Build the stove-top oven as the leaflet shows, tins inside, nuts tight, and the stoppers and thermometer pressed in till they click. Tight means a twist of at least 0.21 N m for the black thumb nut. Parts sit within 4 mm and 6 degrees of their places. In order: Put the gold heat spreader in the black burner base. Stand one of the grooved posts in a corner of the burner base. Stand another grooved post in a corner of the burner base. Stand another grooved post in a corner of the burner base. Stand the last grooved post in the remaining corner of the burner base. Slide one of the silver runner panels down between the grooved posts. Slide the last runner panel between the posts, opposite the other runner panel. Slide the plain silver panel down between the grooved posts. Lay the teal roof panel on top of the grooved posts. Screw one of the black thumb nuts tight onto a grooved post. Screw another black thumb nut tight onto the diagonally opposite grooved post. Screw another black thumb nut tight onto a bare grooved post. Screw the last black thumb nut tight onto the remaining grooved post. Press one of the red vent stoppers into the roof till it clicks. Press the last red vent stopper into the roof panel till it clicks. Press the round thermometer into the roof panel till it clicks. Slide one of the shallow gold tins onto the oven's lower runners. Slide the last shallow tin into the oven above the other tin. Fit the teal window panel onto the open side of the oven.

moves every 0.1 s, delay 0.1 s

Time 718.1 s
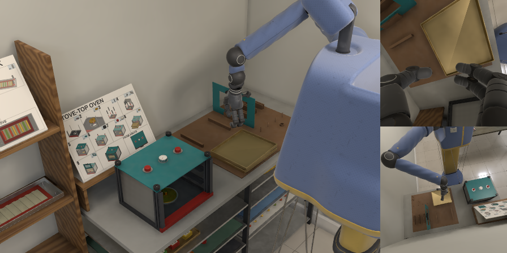C533 R545817747495599515533516407047t500464659i515534660m485534660e635678773

B461457536
B458454539
B456452541
B454450542
B453448543
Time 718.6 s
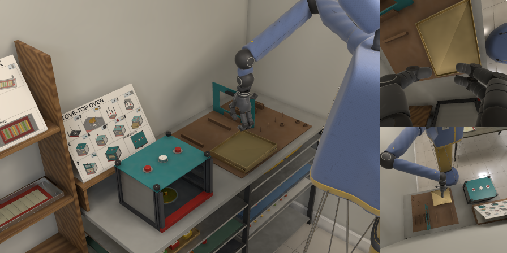C533 R553817740493599515545516412047t500464659i515534660m485534660e639678777

B453447544
B453447544
B454449542
B455451541
B457453540
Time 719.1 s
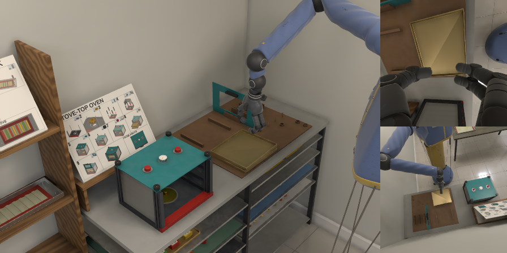C533 R564817733491599513558516420047t500464659i515534660m485534660e643678783

B459455538
B462459534
B466463531
B470468527
B475473523
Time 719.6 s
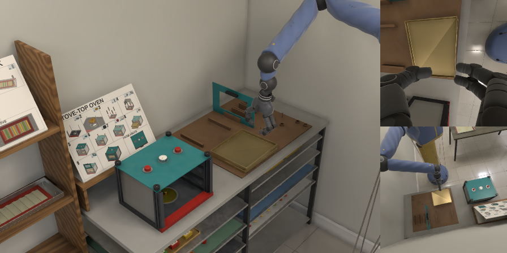C533 R574817729489599512568516429047t500464659i515534660m485534660e645678789

B480478519
B485484514
B490490509
B495495504
hold
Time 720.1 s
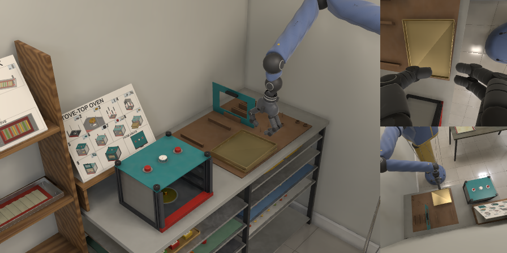C533 R579817727488599511572516433047t500464659i515534660m485534660e646678791

hold
hold
hold
R502493499t500503500i500497500m500496500
R503492499t500511500i500488500m500488500
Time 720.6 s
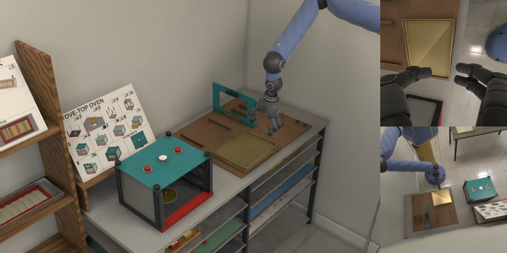C533 R579817727488599511573516433047t500464659i515534660m485534660e647678792

R504509499i500488500m500488500
R504532500t500505500i500495500m500495500
R504549500t500502500i500496500m500496500e492531497
R504555500t500501500
R504551499t500502500e500544500
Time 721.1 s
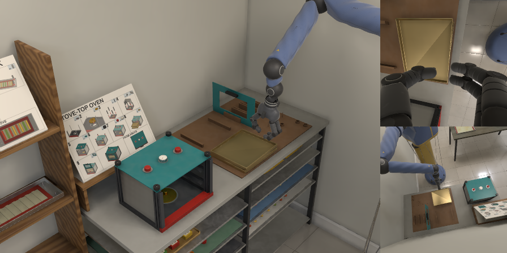C533 R580827727489599511573516433028t500474659i515524660m485524660e645684791

R504543499t500500499i500498499m500498499e505542503
R503532499t500505497i500495498m500495498
R501521499t500502499i500498499m500498499
R501511499t500505499i500497499m500497499
Rt500499501i500503501m500503501
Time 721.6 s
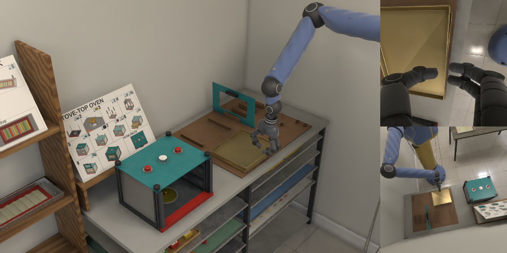C533 R582849728489599511573516433019t500478657i515519659m485519659e644700790

Rt500499501
hold
hold
R502506500500499501500
R502513500
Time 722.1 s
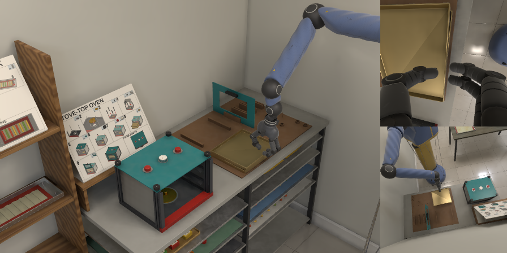C533 R581849728488599511573516433022t500477658i515522660m485521660e644701790

R502516500500499500500
R500514499
R500514500
R501513499
hold
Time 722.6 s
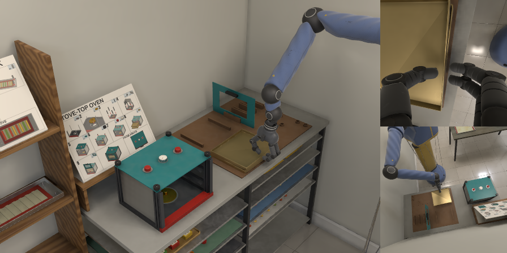C533 R582858728488599511573516434022t500477658i515522660m485522660e644706789

R501501498
hold
R501499499
Rt500505500i500496500m500496500
Rt500506500i500495500m500495500
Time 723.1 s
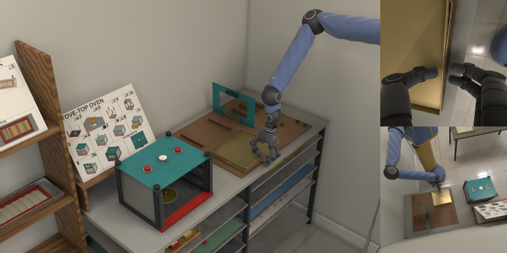C533 R582860728488599511573517434022t500477658i515522660m485521660e644707789

Rm500495500
Rt500503500i500495500m500495500
Rt500502500i500495500m500495500
Rt500503500i500495500m500495500
Rt500503500i500495500m500495500
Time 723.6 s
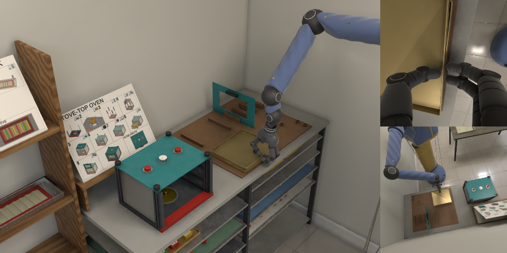C533 R582860728488599511573516434008t500484658i515514660m485514660e644707789

Rt500504500i500495500m500495500
Rt500499500i500495500m500495500
Rt500502499i500498499m500498499
Rt500509494i500494495m500493495
Rt500517489i500489492m500489492
Rt500517488i500487492m500487491
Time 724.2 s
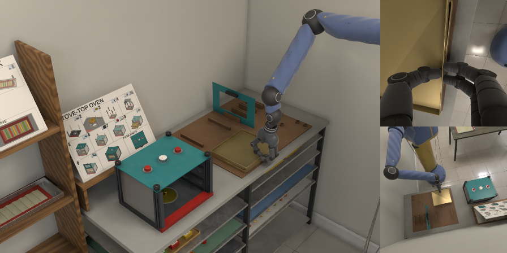C533 R582860728488599511573516434000t500486658i515509659m485509660e644707789

Rt500518488i500486492m500486491
Rt500517489m500485492
hold
hold
hold
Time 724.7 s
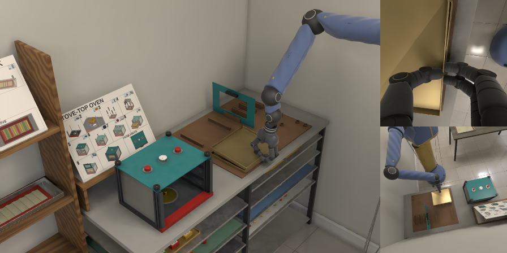C533 R582860728488599511574516434000t500489657i515509659m485509660e644707789

hold
R500497498
hold
hold
hold
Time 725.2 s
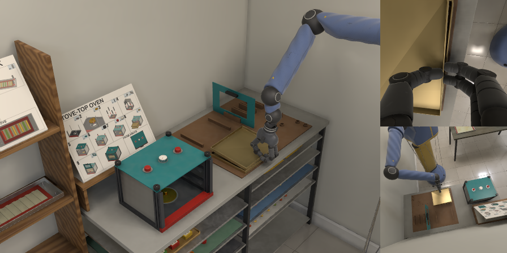C533 R582860728488599510573516434000t500489657i515509659m485508660e643707789

R501493499e500495501
R501488499
R500485499
R501486499
R501490498
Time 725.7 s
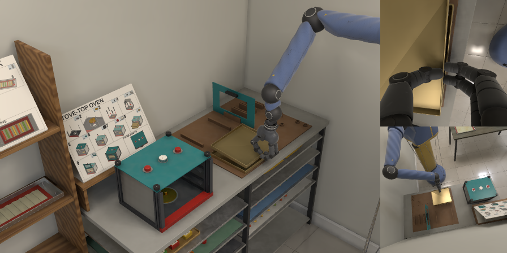C533 R582856728488599511574516434000t500489657i515509659m485508660e644705789

hold
R500498499501500501500
Rm500485490
hold
R501497499
R501492499
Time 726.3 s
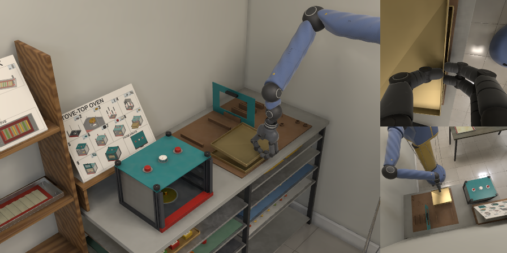C533 R582855728488599511574516434000t500489657i515509659m485508660e644704790

R501486499
R501479499
R501476495
R504480480e492492495
R507488463e481497488
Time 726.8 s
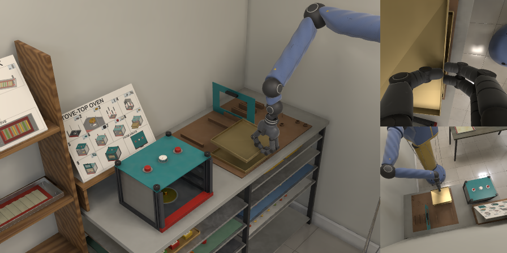C533 R582847728487599511573516434000t500489657i515509659m485508660e646700791

R510494448e472504480
R511498441500501500500e467508474
R512500438e464511469
R513500438e463511466
R513500437500500500500e464514464
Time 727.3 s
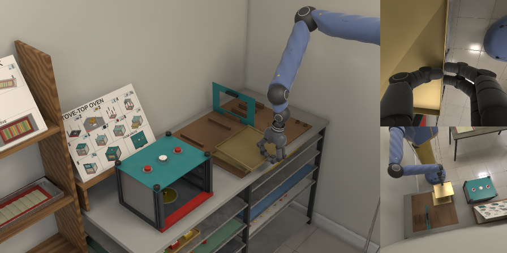C533 R587845703488599510573516433000t500489657i515509659m485508660e631702779

R511500437e463513460
R507500438e463513456
R501499437500500500500e464512453
R494500437e465511450
R486500439e467509448
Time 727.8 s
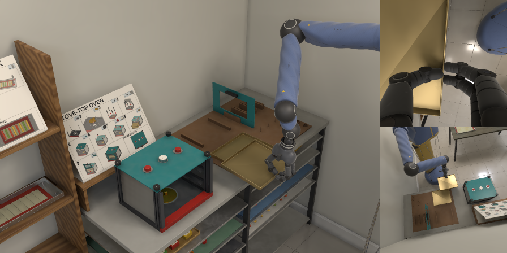C533 R591846670488599510573515433000t500489657i515509659m485508660e611708756

R479499442e471507450
R472499444e474506449
R466499448e478505453
R461498452500500501500e481503454
R458497454e484503457
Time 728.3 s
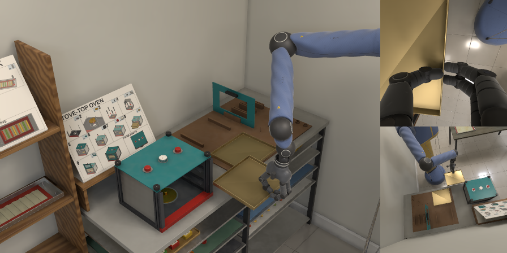C533 R579847641489599509573515433000t500489657i515509659m485508660e596712729

R456497455e485502454
R456498455e487503454
R456498456e488501452
R457498456
R457497457
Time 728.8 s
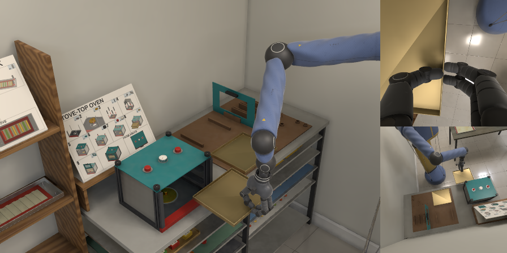C533 R557847617490599509573514433000t500489657i515509659m485508660e589713704

R462498462t500516490
R468498468
R477498476
R484498483
R492498492
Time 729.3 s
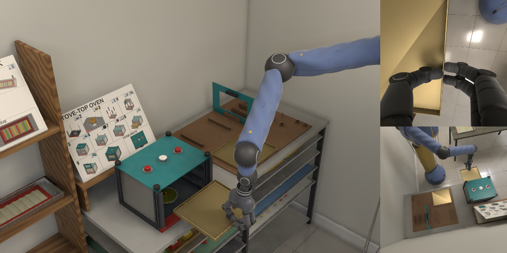C533 R538846599490599509573514433000t500489658i515509659m485508660e587715682

hold
R501498500
hold
hold
hold
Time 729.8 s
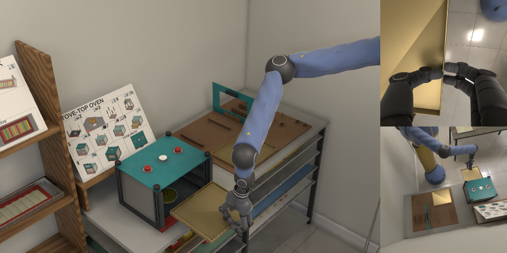C533 R536846597489599509573514433000t500489658i515509659m485508660e586715679

hold
R501499500
R501500500
Rm500484489
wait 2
R497498502499501498500
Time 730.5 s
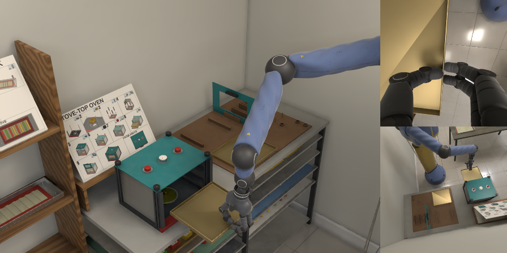C533 R536847597489599509573514433000t500489658i515509659m485508660e586715679

R492497504497502495500
R489498507496502495500
R487498509497501496500
R483498516e500499503
R477498522e500497503
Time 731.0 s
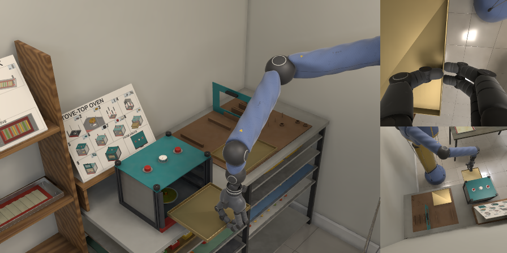C533 R532847600496600504572506431000t500489658i515509659m485508660e587717681

R472498527e500498503
R470499528e500499501
R469499530
R470499530
R470498530
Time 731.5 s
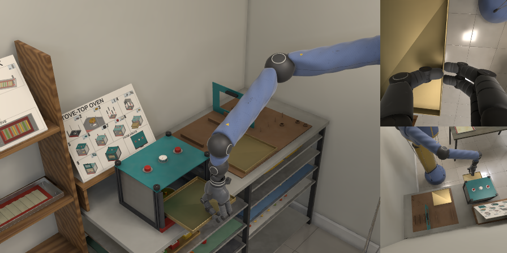C533 R517847613497600503572505431000t500489658i515509659m485508660e587715684

R471499528
R476499524
R481500518
R485500514
R488501511
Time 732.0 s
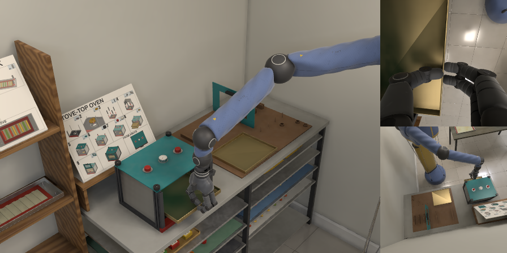C533 R503848627497600503572504431000t500489658i515509659m485508660e587716683

R489501511
R490501509
R494499506
hold
hold
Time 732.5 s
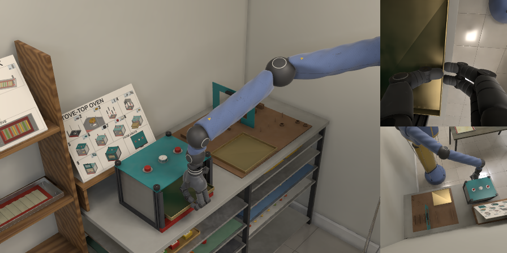C533 R497849632496600503572505431000t500489658i515509659m485508660e587718680

R499497501505500504500t500508496i500493496m500491495
R498494501510500509500t500501500i500499500m500499500
R498493501512500512500t500499500i500501500m500501500
R498495502512500512500t500498499i500503499m500502499
R498497502511500511500t500497498i500503499m500503499e499497487
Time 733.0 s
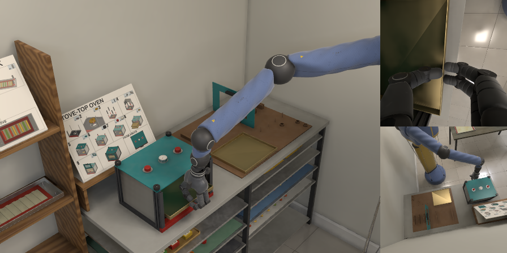C533 R496848633486598514571520432001t500487659i515510660m485510661e586715680

R498496501511500511500t500495499i500506499m500506499
R499496501511500511500t500497500i500505500m500506500
R500498500510500511500t500498501i500504501
R499499501510500511500e501511484
R499499501511500511500e503517485
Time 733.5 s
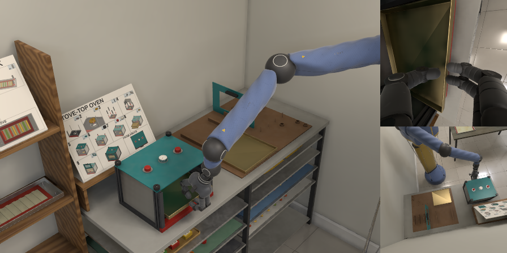C533 R494847635467589532564545438011t500482658i515516659m485516660e586712676

R500499501511500511500
R499499501510500510500e504519484
R500499500507500507500
hold
hold
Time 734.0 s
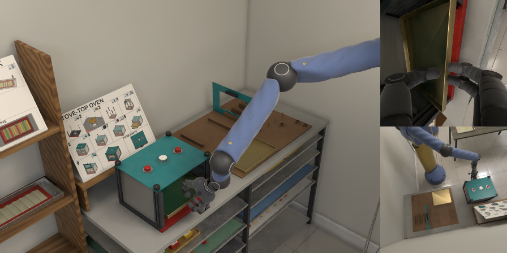C533 R493846636453576545555565447013t500482659i515517660m485517660e587719671

hold
R499499502
R496499505
R494499508501500501500
R493500509e502510503
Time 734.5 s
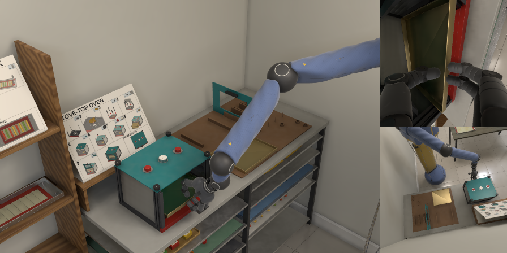C533 R491846638453575546554566448013t500482659i515517660m485517660e587719670

R493500509e503514507
R493500510501500501500e503512506
R493499509
R495499506
R497498503
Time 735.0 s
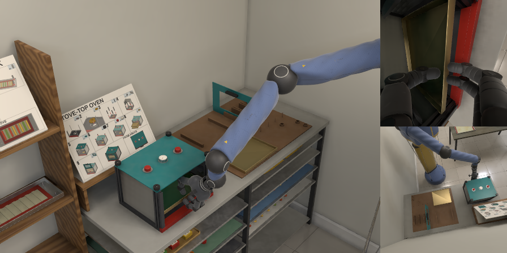C533 R487847643452574547554567449013t500482659i515517660m485517660e588723673

hold
hold
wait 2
R509497492499499499500t500496500i500504500m500503500
R517495484497499497500t500495500i500505500m500504500
R524489478491500491500t500496500i500504500
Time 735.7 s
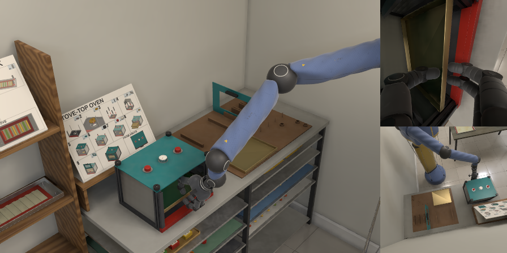C533 R488847641452575545555566449016t500480659i515519660m485518660e588722674

R527484475485500484500
R528480474481500481500
R529478473481500480500
R525468475483500481500
R521457479485500484500
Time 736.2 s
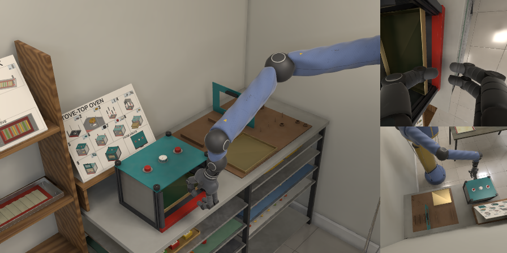C533 R503838628475594523569533435021t500477659i515522660m485521660e587716686

R514443487491500490500
R510436499496500495500e498462516
R516441516e499446525
R526455534e504434538
R536480548e510449548
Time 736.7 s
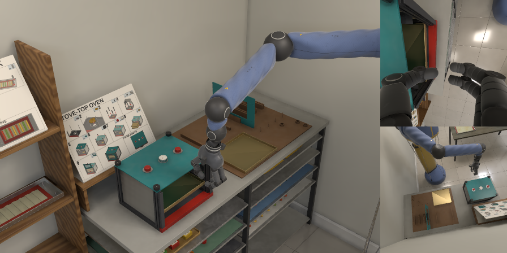C533 R511811628486598512572519433021t500477659i515522660m485521660e586698698

R541499555e516476558
R543512558e520499563
R543514558e523504562
R543514556
R543513555
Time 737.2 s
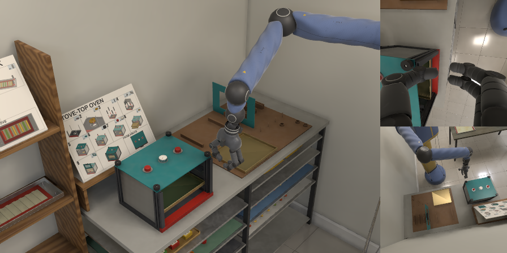C533 R531812657486598512572518433021t500477659i515521660m485521660e595684728

R543512555
R544513556e534506556
R543513556e535503552
R542513555
R542514554
